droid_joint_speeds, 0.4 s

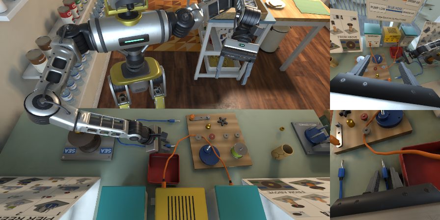R joints 87 23 -118 96 -99 23 3, 443 42 18, 16 60 -79, 97 -26 0, 29. L joints 60 109 -42 134 -63 43 -7, 379 283 328, 67 -47 -57, -57 -82 0, 80. Torso joints 454. Base. Camera 691 -63 742, -51 18 -84, 29 96 3

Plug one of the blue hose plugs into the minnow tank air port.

[0.00, 0.00, 0.00, 0.00, 0.00, 0.00, -0.01, 1.00, 0.00, 0.00, 0.00, 0.00, 0.00, 0.00, 0.00, 0.27, 0.000, 0.000, 0.000, 0.000]
